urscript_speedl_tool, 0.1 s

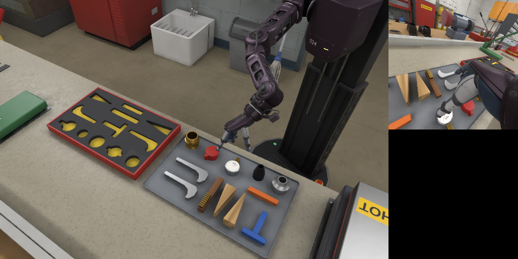R 122 703 577, -7 90 -42, -99 -11 -7, 61, tips 13 -11 103, 13 89 104, 5 36 63, -8 34 55, -18 33 50. Base. Camera 849, 0 73 69, 100 0 0

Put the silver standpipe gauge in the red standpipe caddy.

speedl(in_tool([-0.064, -0.017, 0.036, 0.13, -0.05, 0.41]), a=5)
rq_move(63)
set_thumb([0.000, 0.000, 0.000])
set_index([0.000, 0.000, 0.000])
set_middle([0.000, 0.000, 0.000])
set_ring([0.000, 0.000, 0.000])
set_little([0.000, 0.000, 0.000])
set_base([0.000, 0.000, 0.00])
